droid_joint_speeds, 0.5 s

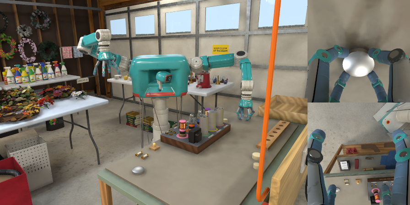R joints 117 75 -89 96 -61 99 135, 438 -307 364, 0 0 -100, 0 100 0, 126, tips 0 -73 123, 72 0 123, 0 72 123, -72 0 123. L joints 38 99 -65 103 -86 59 110, 346 554 30, 1 0 -100, -9 100 0, 48, tips 0 30 123, 30 0 123, 0 -31 123, -31 0 123. Torso joints 427. Base. Camera 1766 21 546, -96 -4 -27, -3 100 -4

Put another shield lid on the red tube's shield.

[-0.01, 0.00, 0.00, 0.01, 0.00, -0.01, 0.00, 0.00, 0.000, 0.000, 0.000, 0.000, 0.000, 0.000, 0.000, 0.000, 0.000, 0.000, 0.000, 0.000, 0.48, -0.15, 0.11, 0.08, 0.03, 0.54, 0.32, 0.76, 0.000, -0.037, -0.023, -0.049, 0.000, -0.035, 0.000, 0.049, -0.036, 0.050, 0.000, -0.035, 0.004, 0.000, 0.000, 0.000]
